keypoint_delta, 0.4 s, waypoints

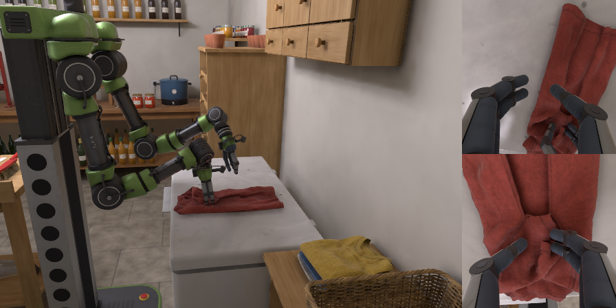R -83 602 1214, 14 99 2, 16 -1 -99, 34, tips 0 -26 145, 12 25 146, -12 25 146. L 17 526 1341, 20 98 1, 36 -6 -93, 32, tips 0 25 145, 12 -24 147, -12 -24 147. Base. Camera 1484, 0 32 95, 100 -1 0

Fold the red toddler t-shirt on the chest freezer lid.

R472439461515495531483506491t500490500i500510500m500510500 L382498492515495478469507502t500511500i500489500m500489500 B500500500
